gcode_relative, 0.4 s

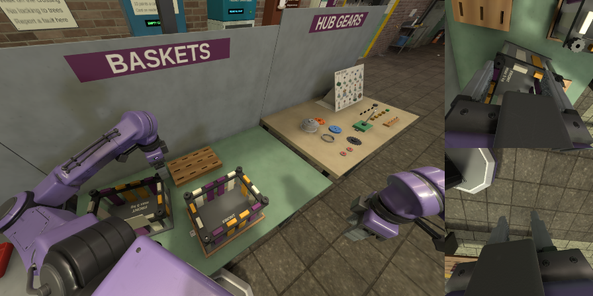R 409 -234 1052, 0 0 -100, 97 -25 0, 38. L 334 406 1047, 3 1 -100, -54 -84 -3, 80. Base. Camera 122 37 1510, 63 31 -71, 45 -90 0

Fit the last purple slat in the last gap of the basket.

T2 G91 G1 X-1.0 Y3.0 Z1.3
